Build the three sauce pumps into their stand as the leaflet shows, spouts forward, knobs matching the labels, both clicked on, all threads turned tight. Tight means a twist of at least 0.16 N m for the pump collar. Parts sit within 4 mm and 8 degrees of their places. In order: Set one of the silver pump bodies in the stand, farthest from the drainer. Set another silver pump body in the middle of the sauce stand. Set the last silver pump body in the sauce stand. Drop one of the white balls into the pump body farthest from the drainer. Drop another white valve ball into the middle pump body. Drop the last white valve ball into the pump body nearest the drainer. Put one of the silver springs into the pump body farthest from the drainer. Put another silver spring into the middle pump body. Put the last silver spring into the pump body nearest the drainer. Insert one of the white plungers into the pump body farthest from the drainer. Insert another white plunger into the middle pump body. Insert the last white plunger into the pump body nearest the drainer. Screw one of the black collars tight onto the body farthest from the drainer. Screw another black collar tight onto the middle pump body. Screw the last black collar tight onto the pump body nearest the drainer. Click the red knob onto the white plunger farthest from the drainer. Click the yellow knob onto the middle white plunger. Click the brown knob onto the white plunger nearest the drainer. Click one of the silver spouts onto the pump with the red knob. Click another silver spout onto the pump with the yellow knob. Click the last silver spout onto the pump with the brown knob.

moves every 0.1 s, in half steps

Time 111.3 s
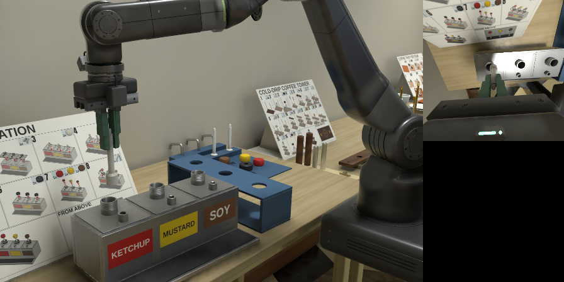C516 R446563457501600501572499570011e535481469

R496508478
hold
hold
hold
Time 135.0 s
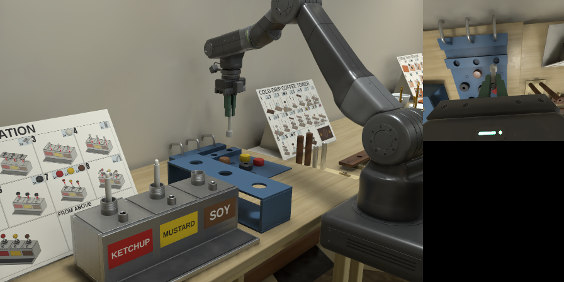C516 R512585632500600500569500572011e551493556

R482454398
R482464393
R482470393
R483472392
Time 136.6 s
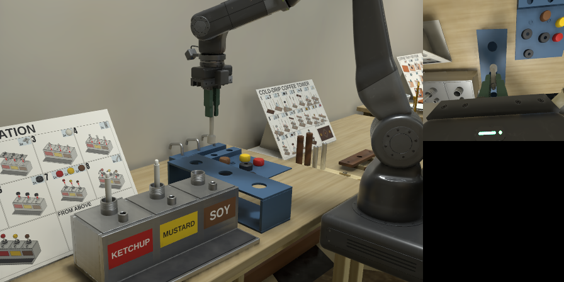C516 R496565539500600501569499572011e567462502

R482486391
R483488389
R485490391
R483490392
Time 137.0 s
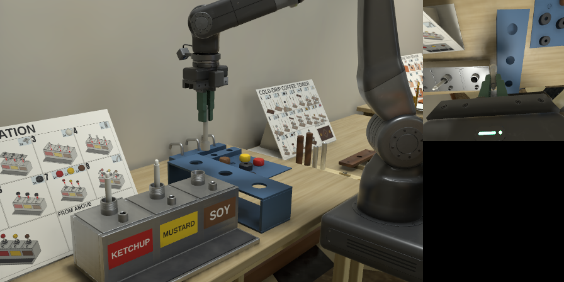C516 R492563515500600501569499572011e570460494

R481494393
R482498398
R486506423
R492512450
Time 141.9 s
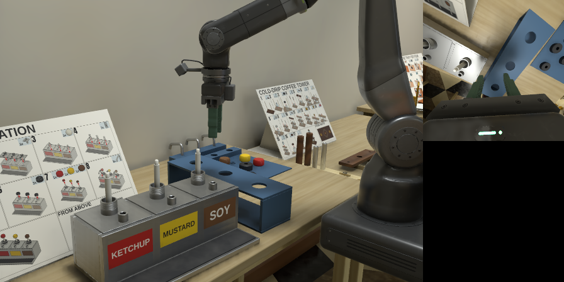C516 R499572519500600499514501599055e571460495

R546550593502428499500
R546552593503428500500
R546552593501428502500
R546554593500430500500
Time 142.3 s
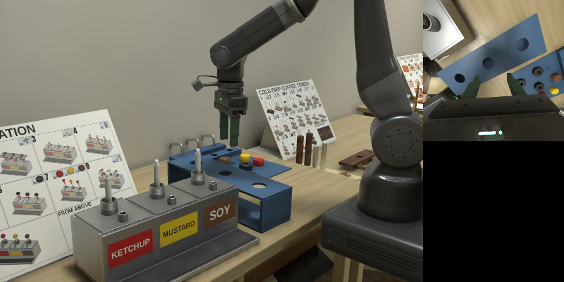C516 R509583539499600499461500592060e567462502

R545556592502430499500
R542556591503430500500
R544558590503432500500
R542560588503436500500
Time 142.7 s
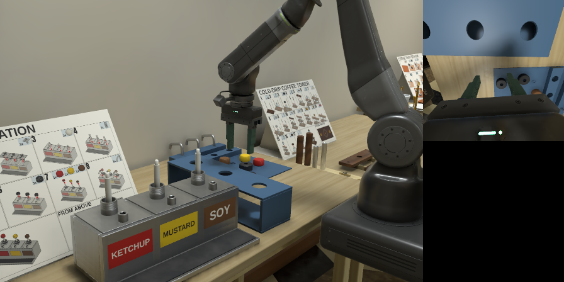C516 R518595558500600499421500561060e560467515

R540564585502446499500
R538564579500460500500
R528554557500478500500
R518540534
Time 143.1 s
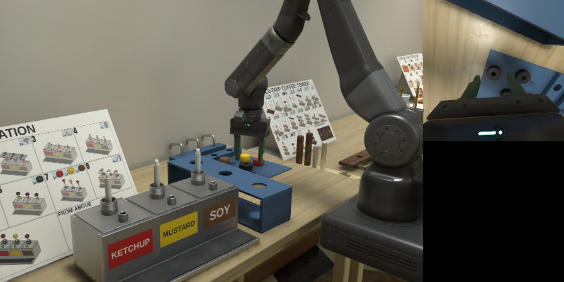C516 R525608574500600499406500535060e554474530

R510520513
R502506503503500500500
hold
hold
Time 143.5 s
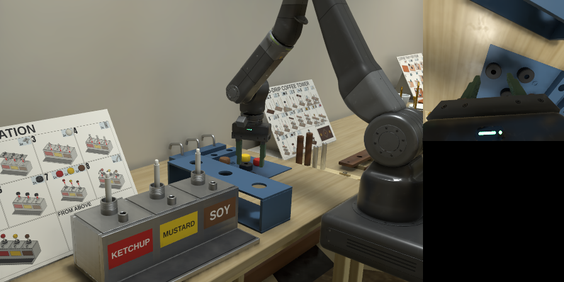C516 R526611576500600500406500534060e553476532

hold
hold
R500498497
hold
R500498497
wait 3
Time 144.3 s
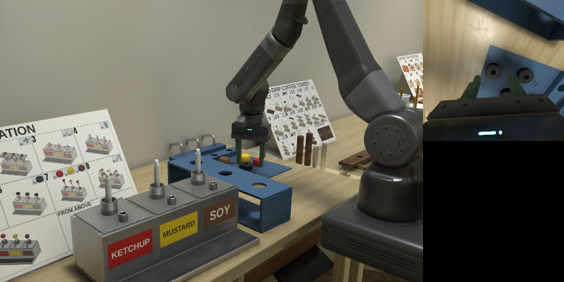C516 R526611576500600500406500534060e553476531

R502512499
R502526499
R500536497
R500540497
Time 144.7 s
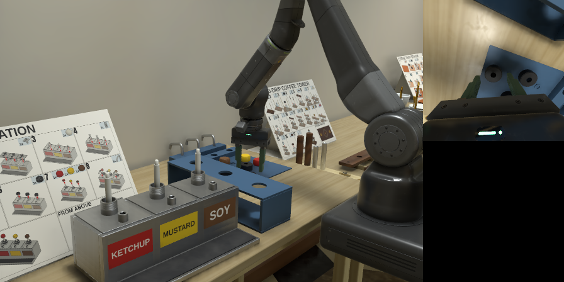C516 R526616576500600500406500534060e550478534

R502534499
R500522500
R502510499
hold
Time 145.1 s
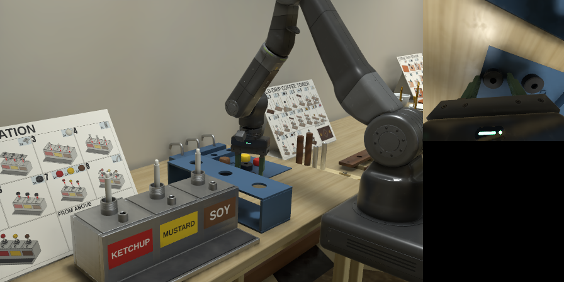C516 R526621576500600500406500534060e547482536

hold
R500498500500500500460
R500498500500500500460
R502500499500500500460
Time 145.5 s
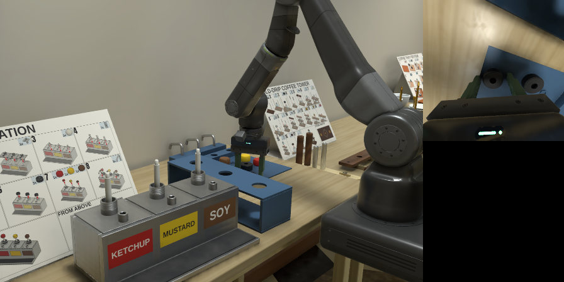C516 R526622576500600500406500534060e547482537

hold
R502498499500500500460
R502498499500500500490
R500498500500500500490
R502498499500500500490
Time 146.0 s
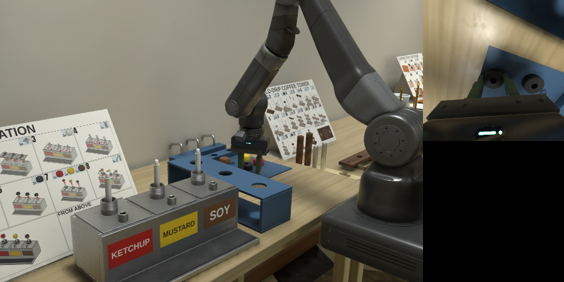C516 R526622576500600500406500534042e547482537

hold
hold
R500500500
hold
hold
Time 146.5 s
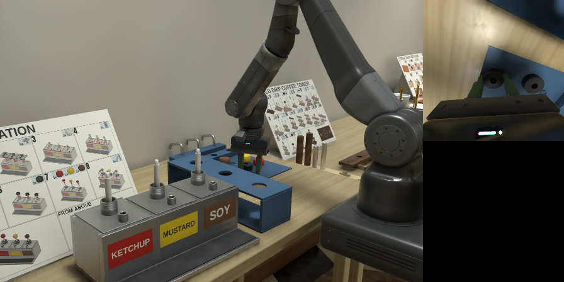C516 R526622576500600500406500534042e547482537

hold
R500480497
R497458492500498500500
R487432477500488500500
R476416458500480500500
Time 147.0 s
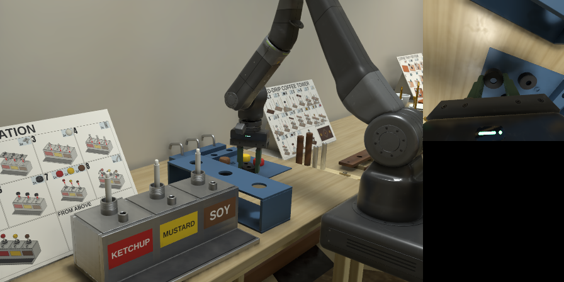C516 R525614574500600500405500531042e551477531

R464414442500472500500
R458424432500466500500
R454434427498462501500
R453440425498462501500
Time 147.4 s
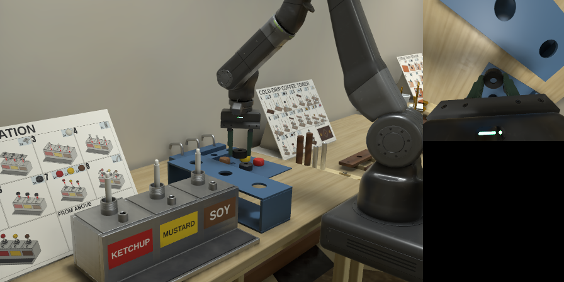C516 R516597560500600500400500507042e558468516

R451448426500462500500
R450454425500462500500
R452458424498462501500
R453458425498462501500
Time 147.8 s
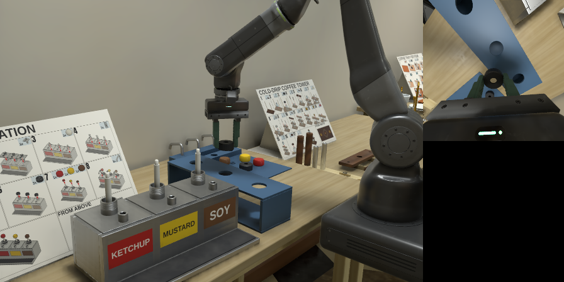C516 R505587544500600501402500479042e561465506

R453462425500462500500
R450464425500462500500
R450468425498462501500
R453470425497462500500
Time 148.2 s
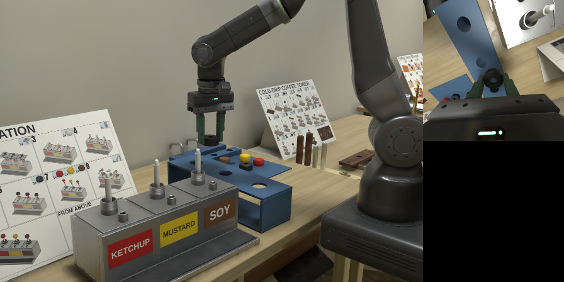C516 R495580530500600501411500455042e561464499

R453470425497462500500
R453472425500462500500
R453474425500462500500
R453474425498462501500
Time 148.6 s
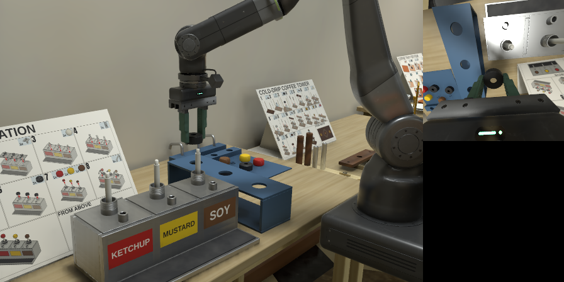C516 R483573512500600501429501429042e559464493

R451476426498462501500
R451478426498462501500
R453480425500462500500
R454480427500462500500
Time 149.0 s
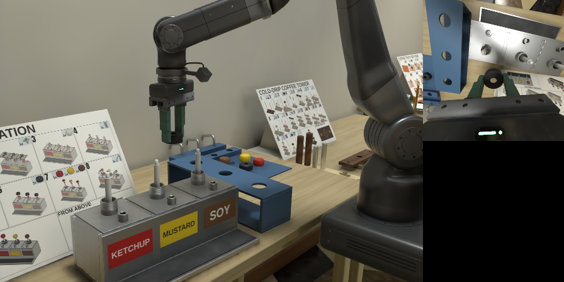C516 R473568496500600500452501412042e554467487

R454482427498462501500
R451484426498462501500
R451486426498462501500
R453488425500462500500
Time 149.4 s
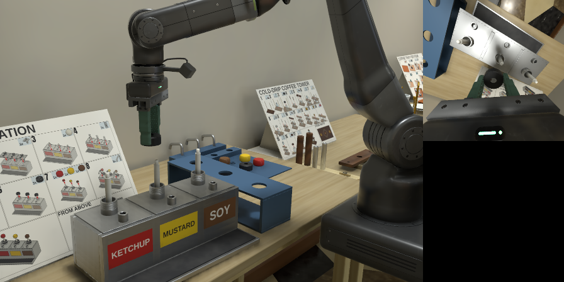C516 R462565479500600500479500402042e547471480

R454490427500462500500
R453494425498464501500
R451502422498474501500
R451510422500486500500
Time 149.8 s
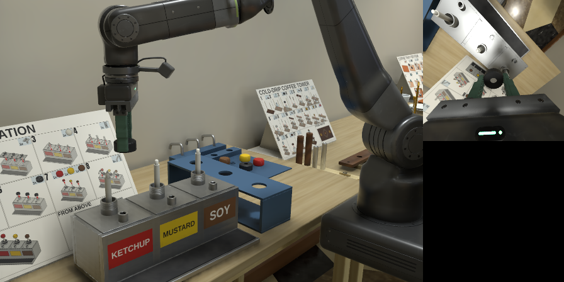C516 R451564463500600500504500400042e539477473

R461520442500494500500
R479526466
R493516488
hold
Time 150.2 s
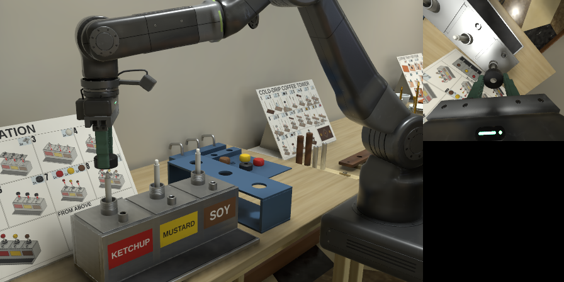C516 R445569454501600500507500400042e533483468

hold
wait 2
R504498502
hold
R504498502
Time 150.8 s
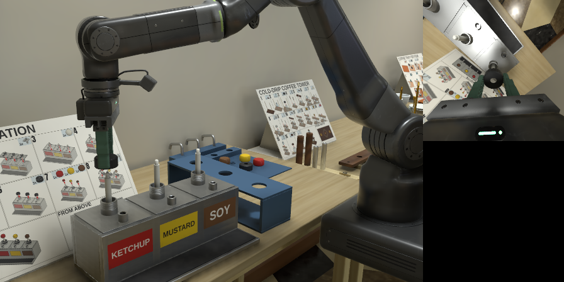C516 R445569454500600500507500400042e533483468

hold
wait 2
R503502500
R503506500
R503514500
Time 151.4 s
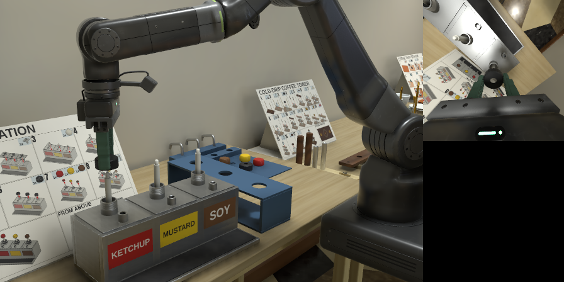C516 R445570454500600500507500400042e533483468

R501524502
R501536502
R503544500
R503556500
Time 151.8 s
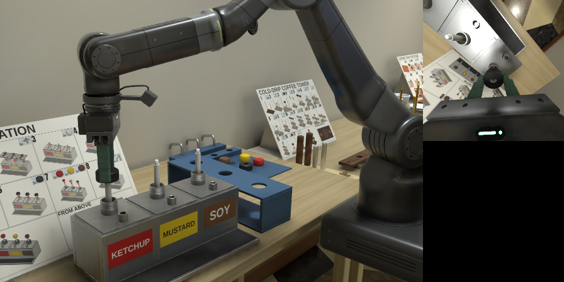C516 R445577454500600500507500400042e531485467

R503562500
R501552502
R501534502
R503516500
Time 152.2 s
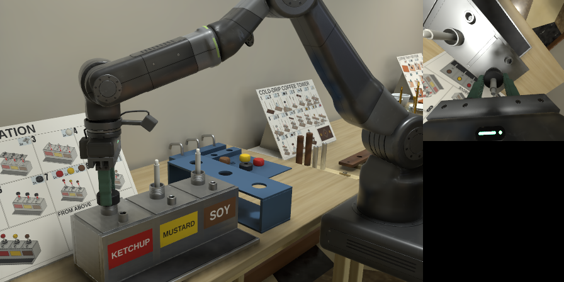C516 R445588454500600500507500400042e527488466

hold
hold
R503502500498546501500
R503502500498590501500
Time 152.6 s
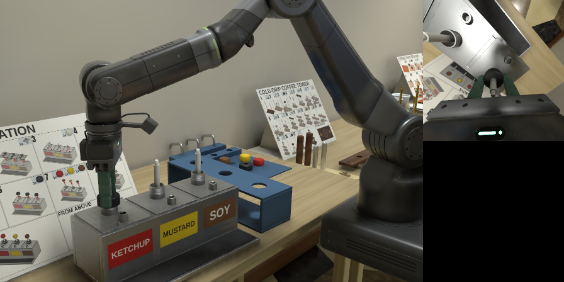C516 R445589454500600500504500400042e528488466

R503502500500610500500
R503502500500612500500
R503502500500612500500
R503502500500612500500
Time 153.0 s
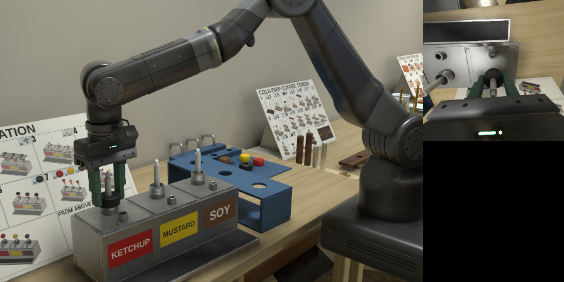C516 R445589455500600500424500435042e528488466

R503502500500612500500
R503502500500612500500
R503502500498612501500
R503502500498612501500
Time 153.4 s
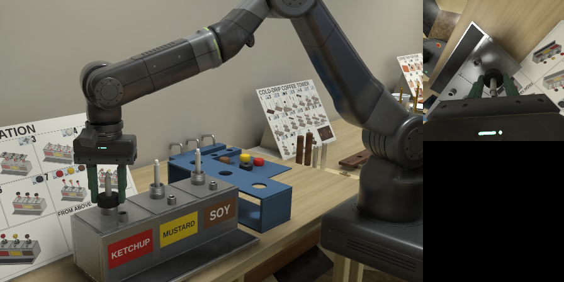C516 R445589455500600500401500511042e528488466

R501502502498614501500
R501502502498614501500
R501502502500612500500
R501502502500612500500
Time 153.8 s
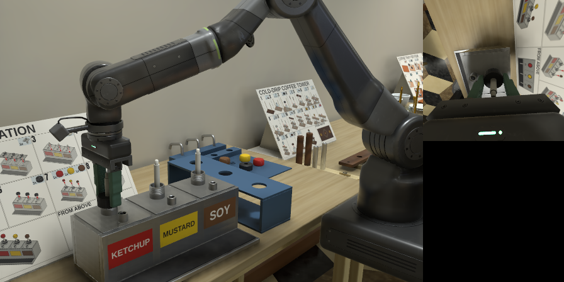C516 R445589455500600500441500581042e527489466

R501500502500612500500
R501500502500612500500
R501500502500612500500
R501500502500612500500
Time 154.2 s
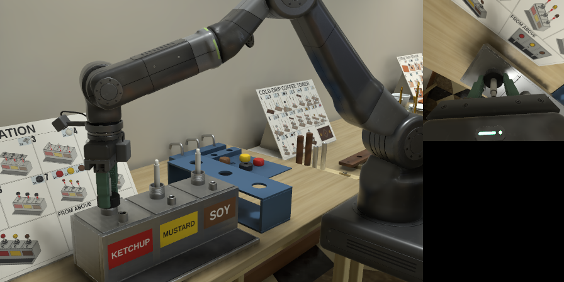C516 R445589454500600500519500598042e527489466

R501500502500612500500
R503500500500614500500
R503500500500614500500
R503500500500612500500
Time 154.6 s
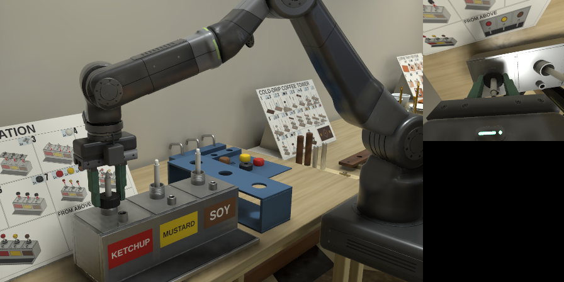C516 R445589454500600500585500553042e527488466

R503500500500612500500
R503500500500612500500
R503500500500612500500
R503500500500612500500
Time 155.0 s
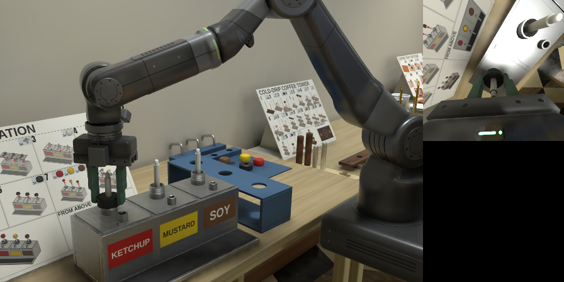C516 R445589454500600500599500484042e527489466

R503500500500612500500
R503500500500606500500
R503500500500568500500
hold
